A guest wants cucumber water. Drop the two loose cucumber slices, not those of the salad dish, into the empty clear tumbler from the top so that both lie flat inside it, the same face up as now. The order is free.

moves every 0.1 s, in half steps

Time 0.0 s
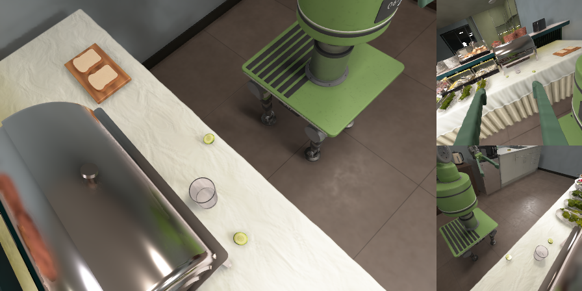C562 R618642400424537447451522584140e654520456

R500500500500500500460
R491504498500500500460
R477510495501502499460
R459520492503504500500
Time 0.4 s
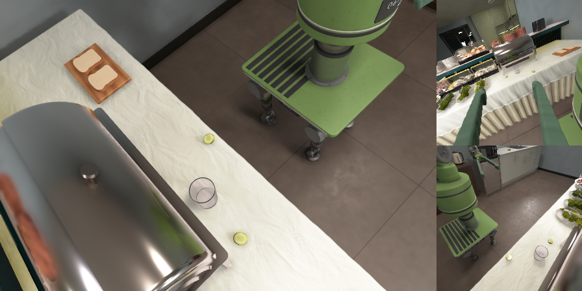C562 R614644400424537447452521585138e654520454

R442528490504506498500
R427534487504506498460
R413540485504508498460
R406544484506508497460
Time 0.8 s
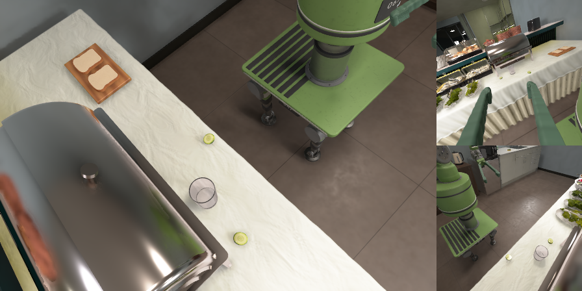C562 R597652397421539453457519588104e652523444

R404546483506508497460
R403544484506508497460
R404544483506508497500
R404544483506508497500
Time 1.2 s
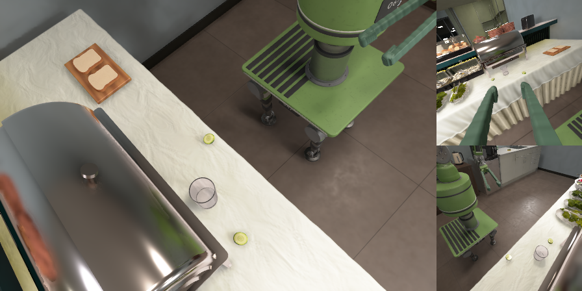C562 R576661393419543460464516592068e646529427

R404546483506508497500
R404544483504508496500
R404544483504508496500
R404544483506508497500
